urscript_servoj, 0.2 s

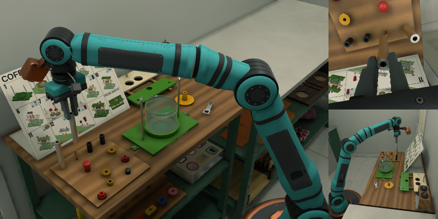R joints -53 23 60 0 97 41, 549 651 197, 0 0 -100, -21 98 0, 17. Base. Camera -349 951 847, 66 -48 -58, -58 -81 0
servoj([-0.9287, 0.3953, 1.0484, -0.0030, 1.6936, 0.7209])
rq_move(216)
set_base([0.000, 0.000, 0.0000])

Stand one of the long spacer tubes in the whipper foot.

servoj([-0.9041, 0.3352, 1.0584, -0.0027, 1.7445, 0.6966])
rq_move(234)
